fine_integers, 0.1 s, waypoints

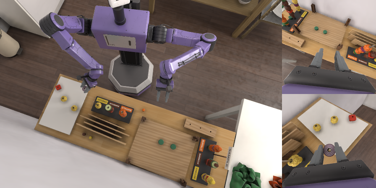R 432 -220 100, 43 -51 -74, -76 -65 0, 37. L 473 301 249, 67 0 -74, 0 -100 0, 39. Base. Camera 701 207 1303, -23 -3 -97, -12 99 0
43166,-22024,10025,24335,-11283,9296,3711,47297,30113,24899,29302,8,11307,3859,0,0,0

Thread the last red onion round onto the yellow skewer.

46437,-18690,16060,26349,-8014,10047,3506,47289,30170,24889,29287,-131,11308,3859,1,0,4
